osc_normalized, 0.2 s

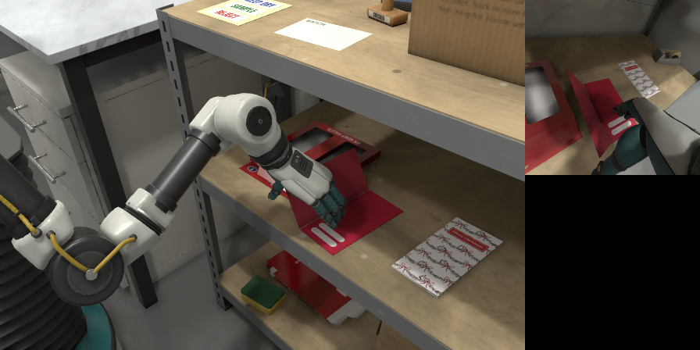R 595 -376 52, 11 29 -95, 54 -82 -18, 96, tips 15 -12 123, 21 106 124, 4 106 125, -13 107 122, -28 104 102. Camera 118 -886 619, 49 65 -58, 75 -65 -9

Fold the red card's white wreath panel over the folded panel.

[0.008, 0.048, 0.037, 0.153, -0.063, -0.297, -1.00, 0.000, 0.000, 0.000, 0.000, 0.000, 0.000, 0.000, 0.000, 0.000, 0.000, 0.000, 0.000, 0.000, 0.000, 0.000]
